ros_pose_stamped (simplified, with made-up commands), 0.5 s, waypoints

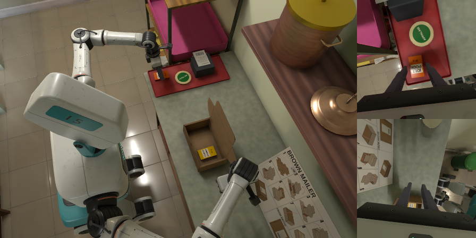R 499 -248 196, 0 0 -100, -100 0 0, 34. L 421 462 43, 17 -2 -98, -8 -100 0, 64. Base. Camera 229 -395 1215, 15 43 -89, 96 -29 2
right_pose: {position: {x: 0.4986, y: -0.2477, z: 0.1958}, orientation: {x: -0.707, y: 0.707, z: 0.001, w: 0.000}}
right_gripper: {position: 0.0336}
left_pose: {position: {x: 0.4212, y: 0.4625, z: 0.0434}, orientation: {x: 0.995, y: -0.041, z: 0.087, w: 0.005}}
left_gripper: {position: 0.0638}
base: {forward: 0.0000, left: 0.0000, turn_left: 0.000}

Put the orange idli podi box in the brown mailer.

right_pose: {position: {x: 0.4985, y: -0.2478, z: 0.1958}, orientation: {x: -0.707, y: 0.707, z: 0.001, w: 0.001}}
left_pose: {position: {x: 0.4210, y: 0.4627, z: 0.0279}, orientation: {x: 0.995, y: -0.041, z: 0.088, w: 0.005}}
left_gripper: {position: 0.0608}
